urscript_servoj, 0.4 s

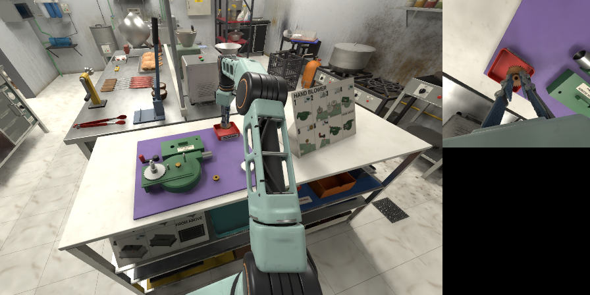R joints 18 52 15 50 -12 73 -56, 698 -145 105, 11 -3 -99, -75 65 -10, 19. Torso joints 305. Base. Camera 0 109 589, 71 -24 -66, -31 -95 0
servoj([0.3212, 0.9039, 0.2541, 0.8770, -0.2181, 1.2673, -0.9801])
rq_move(220)
set_torso([0.305])
set_base([0.000, 0.000, 0.0000])

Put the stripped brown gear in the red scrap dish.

servoj([0.3332, 0.9523, 0.2468, 0.8903, -0.2237, 1.1954, -0.9917])
rq_move(255)
set_base([0.000, 0.000, 0.0002])
